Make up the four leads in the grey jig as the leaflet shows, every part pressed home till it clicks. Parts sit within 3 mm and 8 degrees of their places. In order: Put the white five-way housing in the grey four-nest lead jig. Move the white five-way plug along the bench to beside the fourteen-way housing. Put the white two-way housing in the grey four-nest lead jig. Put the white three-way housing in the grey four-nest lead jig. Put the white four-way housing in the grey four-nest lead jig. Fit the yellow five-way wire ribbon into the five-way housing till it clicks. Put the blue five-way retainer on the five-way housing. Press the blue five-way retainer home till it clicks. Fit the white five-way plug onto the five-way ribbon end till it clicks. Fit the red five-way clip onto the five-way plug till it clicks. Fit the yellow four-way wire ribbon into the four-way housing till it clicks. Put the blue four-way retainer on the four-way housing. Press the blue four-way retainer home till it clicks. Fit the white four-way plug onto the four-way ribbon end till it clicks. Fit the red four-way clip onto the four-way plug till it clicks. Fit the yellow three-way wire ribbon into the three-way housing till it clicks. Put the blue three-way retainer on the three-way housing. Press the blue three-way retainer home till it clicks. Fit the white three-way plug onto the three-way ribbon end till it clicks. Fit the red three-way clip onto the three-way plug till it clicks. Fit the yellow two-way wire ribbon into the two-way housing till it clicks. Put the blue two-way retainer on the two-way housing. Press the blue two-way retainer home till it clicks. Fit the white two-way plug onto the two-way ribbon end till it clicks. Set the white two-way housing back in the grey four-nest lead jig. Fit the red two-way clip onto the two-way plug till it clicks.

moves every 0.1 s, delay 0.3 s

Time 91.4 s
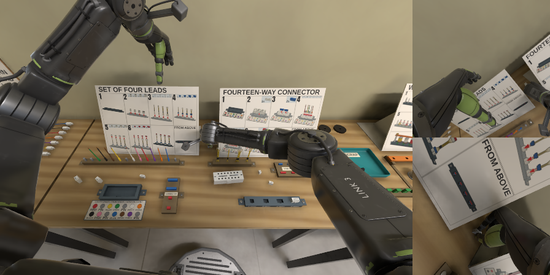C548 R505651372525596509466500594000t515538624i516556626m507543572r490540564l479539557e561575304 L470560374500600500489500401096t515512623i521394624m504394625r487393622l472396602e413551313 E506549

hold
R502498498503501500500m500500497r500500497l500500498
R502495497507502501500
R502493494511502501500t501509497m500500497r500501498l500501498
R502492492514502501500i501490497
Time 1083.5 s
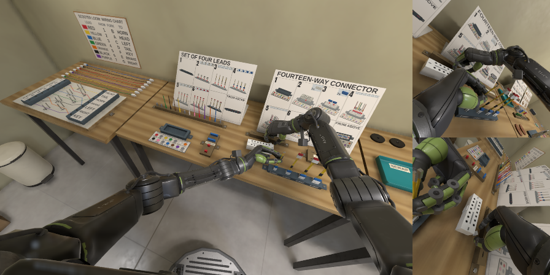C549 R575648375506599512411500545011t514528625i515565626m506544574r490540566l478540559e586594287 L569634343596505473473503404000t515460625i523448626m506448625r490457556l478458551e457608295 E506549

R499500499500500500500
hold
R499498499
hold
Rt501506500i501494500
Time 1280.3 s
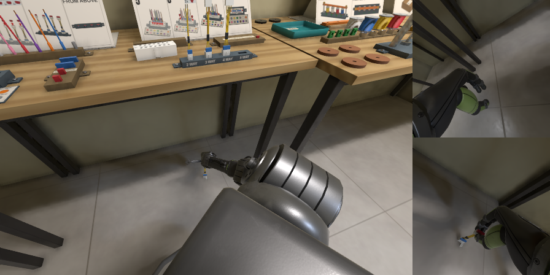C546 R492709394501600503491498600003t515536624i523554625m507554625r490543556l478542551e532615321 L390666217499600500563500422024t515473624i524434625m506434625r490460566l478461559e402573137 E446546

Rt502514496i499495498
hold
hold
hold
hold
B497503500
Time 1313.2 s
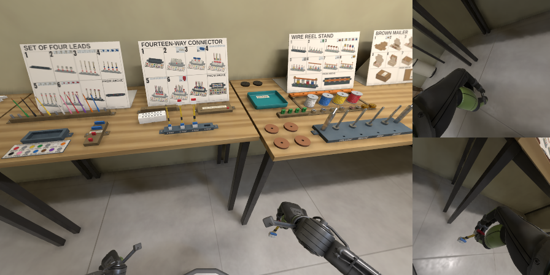C544 R571662308501600500525499597003t514536624i523555625m506554626r490543556l478542551e616609226 L403734289499600500583500444000t515464624i516442626m507455564r490458558l478459552e404621246 E500543

R500479500e500480500 L500479500e499479500
R500479500e500480500 L500479501e500480500
R500480500e500480500 L500480501e501480500
R500479501e500480500 L500479500t502491498e500480500
R500479501e500480500 L500479500e500479500
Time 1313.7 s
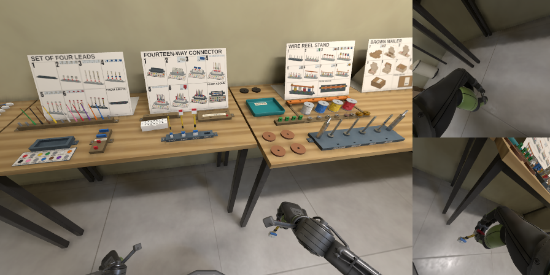C544 R570660305501600500526499596003t514536624i523555625m506554626r490543556l478542551e613607222 L401733289499600500582501442000t515464624i516442626m507455564r490458558l478459552e402618247 E500543

R500479500e500479500 L500479500e500479500
R500480500e500479500 L500480500e501480500
R500481500e499480500 L500481500e502481501
R500484500e499481499 L500484500e505483501
R500487500e499484499 L501487500e506486501
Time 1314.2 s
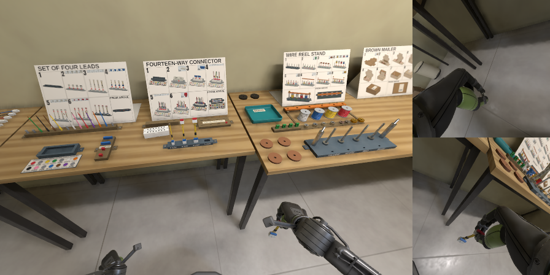C543 R568660309501600500525499597003t514536624i523555625m506554626r490543556l478542551e612606226 L400733291499600500582500443000t515464625i516442626m507455564r490458558l478459552e401618249 E500543

R500490500e499489500 L501490500e503490501
R500493500e500494500 L500493500e500494500
hold
hold
hold
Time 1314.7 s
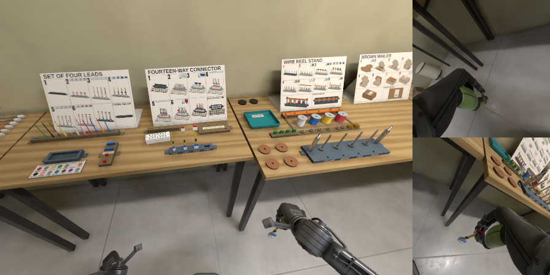C543 R566661310501600500525500597003t514536624i523555625m506554626r490543556l478542551e610606227 L398734291499600500583500444000t515464625i516442626m507455564r490458558l478459552e401619249 E500543

R500497500 L500497500
R500490500e500491500 L500490500e500491500
R500482500e500482500 L499482500e501482501
R500477501e500477500 L499477501e501478501
R500479500e500478500 L501478501e501479500
R500482500e500482500 L501482500e501482500
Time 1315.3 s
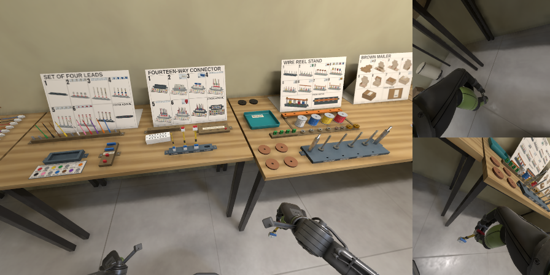C543 R566660310501600500525500597003t514536624i523555625m506554626r490543556l478542551e610605227 L398733291499600500583500444000t515464625i516442626m507455564r490458558l478459552e400617249 E500543

R500490500e500490500 L500490499e501490500
hold
hold
L500499500
hold
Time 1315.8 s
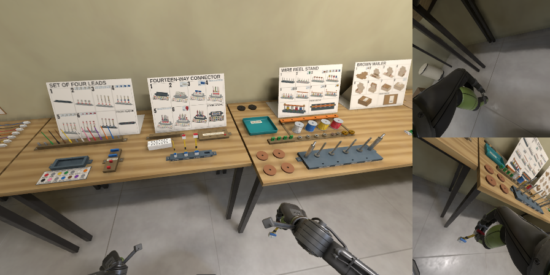C543 R568665308501600500526500597003t514536624i523555625m506554626r490543556l478542551e612610225 L400737291499600500582500443000t515464625i516442626m507455564r490458558l478459552e403622249 E500543

R500498500
R494490502500499500500 L500488502500503501500
R486479505500497500500 L500472504500508502500
R479470508500496500500 L500460505499512502500
R476464510500496500500 L500455505499514502500
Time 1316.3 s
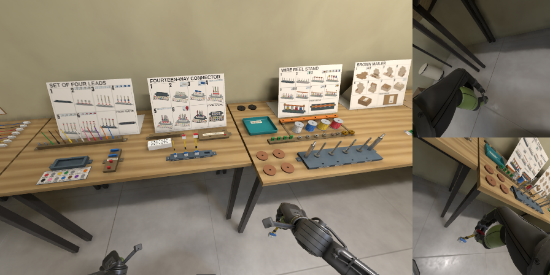C543 R568664308501600500525500597003t514536624i523555625m506554626r490543556l478542551e612610225 L400737291499600500582500443000t515464625i516442626m507455564r490458558l478459552e403622249 E500543

R474462511500495500500 L500453506499514502500e467467500
R474462511500495500500 L501452506499514502500e470465501
R474462511499495500500 L501452506499514502500e473465500
R474461511499495500500 L501452506499514502500
R474462511500495500500 L501452506499514502500
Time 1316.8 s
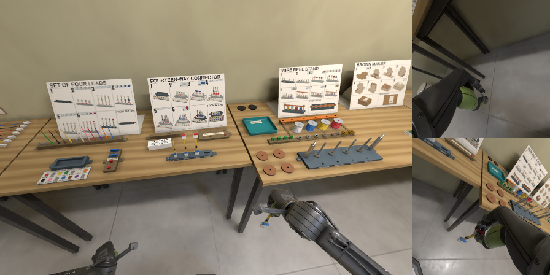C543 R556647313501600501518499598003t514536624i523555625m506554626r490543556l478542551e608614236 L400714294494600499567503425000t515464625i516442626m507455564r490458558l478459552e386608247 E500543

R473463511500494500500 L501452506499515502500
R470466512500494500500 L501452506500515503500
R467471514500494501500 L501452506500514503500
R463477515500493501500e469495541 L501452506499514502500
R461483516500492500500 L501452506499514502500
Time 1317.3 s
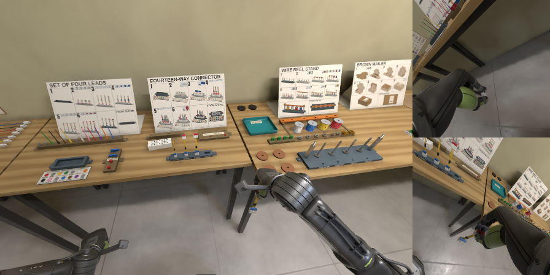C543 R540625320501600501507499600003t514536624i523555625m506554626r490543556l478542551e593619263 L400686297488599500541505409000t515464625i516442626m507455564r490458558l478459552e372585245 E500543

R460486517500492500500 L501452506499514502500
R459488516500492501500 L501452505499514502500
R460488516500492501500 L502452506500515502500
R462489515501492501500e477483526 L503453508500515503500
R468491513501494501500e489478526 L506455511499516503500t501492497i502510497
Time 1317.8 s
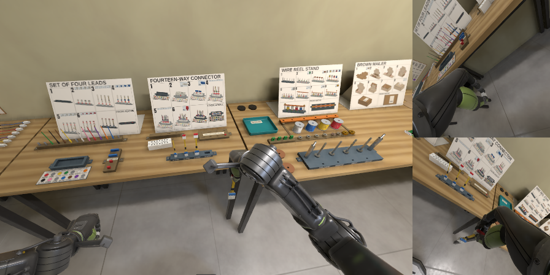C543 R517617328501600500492500600003t514536624i523555625m506554626r490543556l478542551e574617281 L400661299484599502516505401000t515464625i516442626m507455564r490458558l478459552e365566237 E500543

R477493510500496501500e494479521 L509458514499517503500
R487495505500497501500e497487512 L512462517499518503500
L514467518499518503500
L514471518500517503500
R501499499 L513474517500516503500
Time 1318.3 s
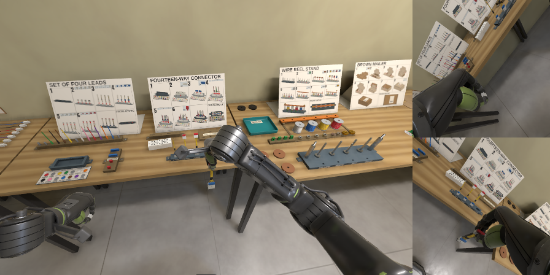C543 R502613334501600500482500598003t514536624i523555625m506554626r490543556l478542551e567609291 L402640305479598506488503401000t515464625i516443626m507455564r490458558l478459552e365553231 E500543

L511478514500513502500
L508484510500510502500
L505491506500506501500
hold
L501498499
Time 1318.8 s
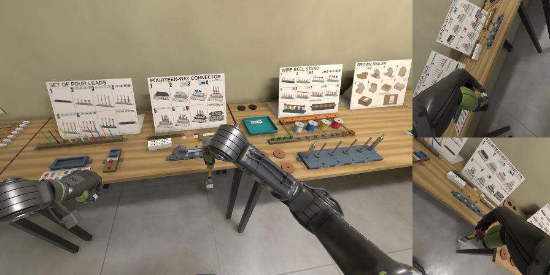C543 R501613334500600500481500598003t514536624i523555625m506554626r490543556l478542551e567607292 L409626314476597511459501409000t515464624i516443626m507455564r490458558l478459552e365553232 E500543

L501498498500500500500
hold
hold
hold
hold
R502498498 L501498498
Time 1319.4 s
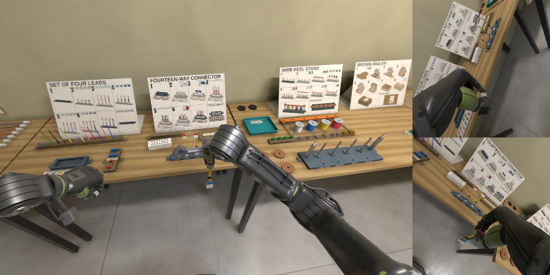C543 R501613334500600500481500598003t514536624i523555625m506554626r490543556l478542551e567608292 L409625315477597512457500410000t515464624i516443626m507455564r490458558l478459552e365553232 E500543

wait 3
B501500500
B508500500
R501499499 B520501499
B532502498
B541503498
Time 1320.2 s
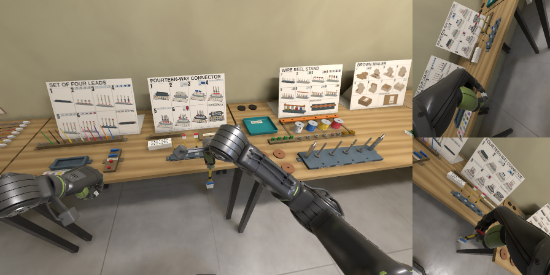C543 R501612334500600501481499598003t514536624i523555625m506554626r490543556l478542551e567608292 L409625315477597512457501410000t515464624i516443626m507455564r490458558l478459552e365552232 E500543

B547503497
B551503497
B551502497
B548502498
L502498497 B542502498
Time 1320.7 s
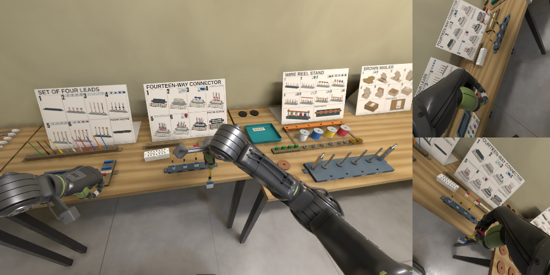C543 R501610338500600500481500598003t514536624i523555625m506554626r490543556l478542551e568605293 L410622319477597512457501410000t515464624i516443626m507455564r490458558l478459552e365550233 E500543

B534502498
B523502498
B510501499
hold
hold
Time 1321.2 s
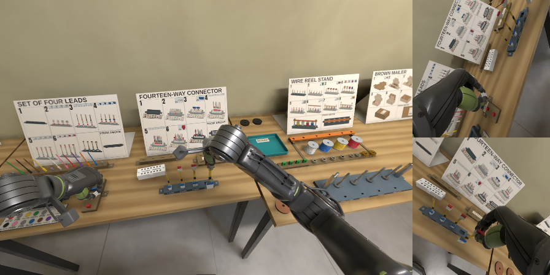C544 R502609336500600500480500598003t514536624i523555625m506554626r490543556l478542551e568603294 L410621316477597511458500409000t515464624i516443626m507455564r490458558l478459552e366548232 E500543

hold
Lt502492498
hold
hold
hold
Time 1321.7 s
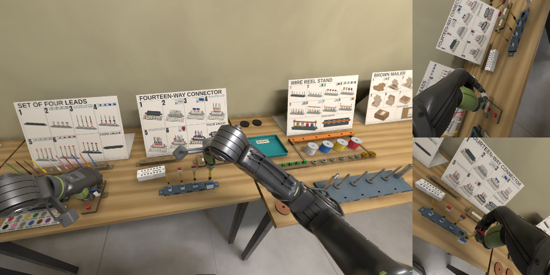C544 R502608335500600501480499598003t514536624i523555625m506554626r490543556l478542551e568603294 L410620315476596512458501409000t515464624i516443626m507455564r490458558l478459552e366548232 E500543

hold
hold
hold
hold
Rt502513496i499494497
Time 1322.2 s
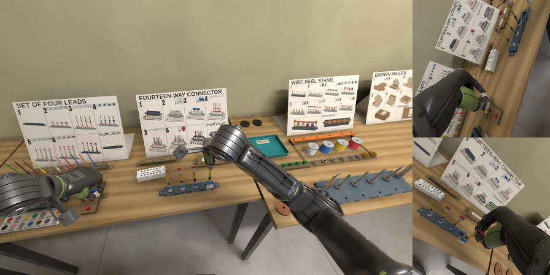C543 R500606337500600500481500598003t514536624i523555625m506554626r490543556l478542551e566601295 L408619318477597512457501410001t516465625i516443626m507455564r490458558l478459552e364546235 E500543

E504511
E509529
E513541
E511536
hold
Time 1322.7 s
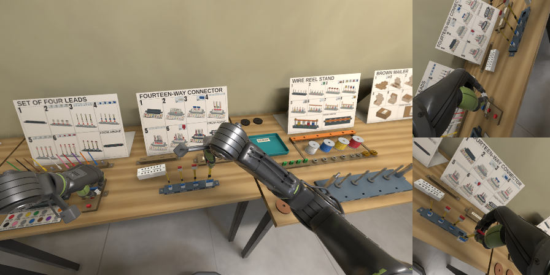C544 R502608335500600500480500598003t515536625i523554625m506554625r490543556l478542551e568603293 L410620315477597511458500409001t516465625i516443626m507455564r490458558l478459552e367548232 E500544

hold
hold
hold
hold
hold
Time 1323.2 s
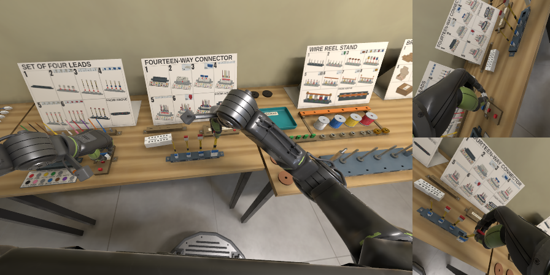C553 R509608337500600500487500599003t515536625i523554625m506553625r490543556l478542551e572603292 L416620324477597513452500412001t516465625i516443626m507455564r490458558l478459552e367548243 E503553

R499504506501500499500e503495504
R498509512501500498500e505490506
R498512515501501498500e503492505
R498512514501501498500
R499511510
R500509506
R501509502t500514495i499495498
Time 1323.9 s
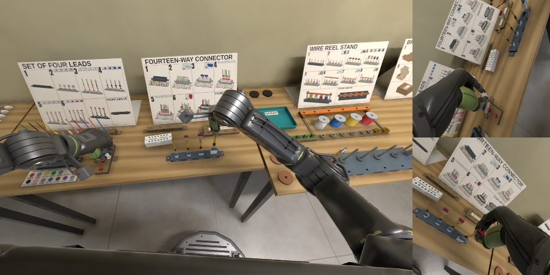C553 R508611342502600501487499599003t515536625i523554625m506553625r490543556l478542551e574600293 L416620324477597513452501412001t516465625i516443626m507455564r490458558l478459552e367548244 E503553

R501508500501500500500
hold
R501501498
hold
hold
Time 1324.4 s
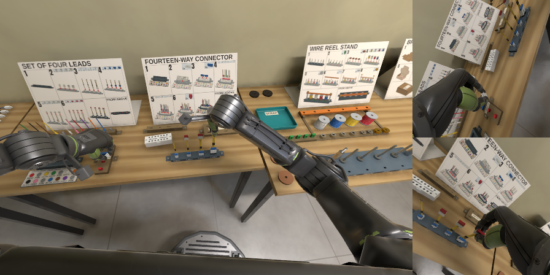C553 R507617346504600502487498599003t515536624i523555625m506554625r490543556l478542551e574601292 L416620324477597513452501412001t516465625i516443626m507455564r490458558l478459552e367548243 E503553

hold
R501499499
R500500500
R500501500
R501501499
R501502498
R501502499
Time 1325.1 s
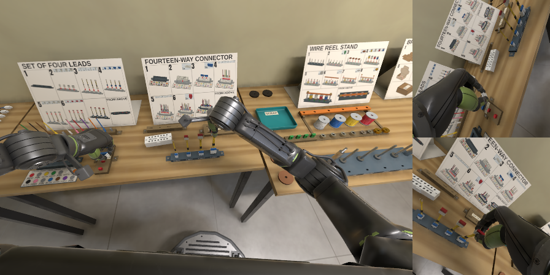C553 R507618346504600502487498599003t515536624i523555625m506554625r490543556l478542551e574602292 L416620324477597513452500412001t516465625i516443626m507455564r490458558l478459552e367548243 E503553

hold
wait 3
R502499500
hold
R501500499
R501501499
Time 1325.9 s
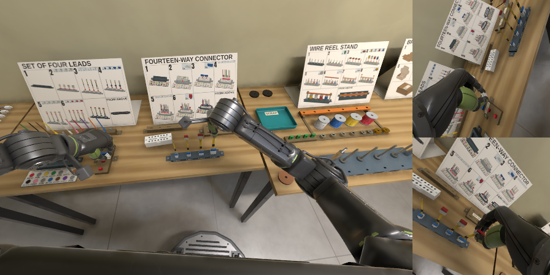C553 R507619346504600502487498599003t515536624i523555625m506554625r490543556l478542551e574602292 L416620324477597513452500412001t516465625i516443626m507455564r490458558l478459552e367548243 E503553

R501501499
R501500499
hold
hold
R501500499
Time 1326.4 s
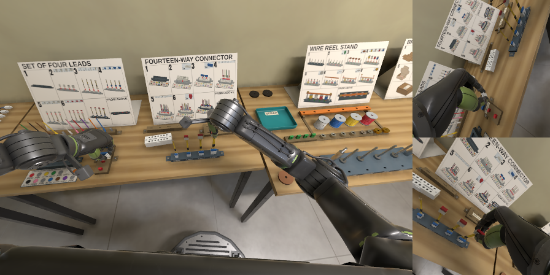C553 R507620346504600502487498599003t515536624i523555625m506554625r490543556l478542551e574602291 L416620324477597513452501412001t516465625i516443626m507455564r490458558l478459552e367548244 E503553

R501501499
R501502499
hold
R501501498
hold
Lt500492498i501510497
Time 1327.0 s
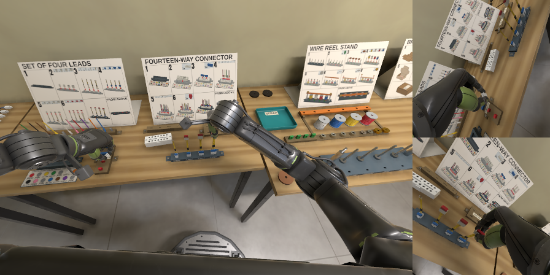C553 R507621346504600502487498599003t515536624i523555625m506554625r490543556l478542551e574603291 L416620324477597513452500412001t516465625i516443626m507455564r490458558l478459552e367548243 E503553

hold
hold
Rt500510497i500496499m500494497
Rt500508498i500497500m500495498
Rt500507498i500498500m500496498
